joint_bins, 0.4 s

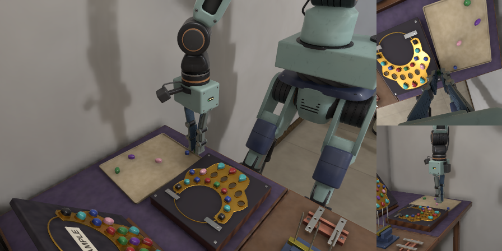R joints -6 46 -28 117 44 28 -49, 436 -128 80, -1 -1 -100, -8 -100 1, 13. Torso joints 352. Base. Camera 843 246 494, -60 -59 -54, -69 72 -3

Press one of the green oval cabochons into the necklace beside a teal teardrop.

89 129 132 131 132 122 153 15 129 128 128 128
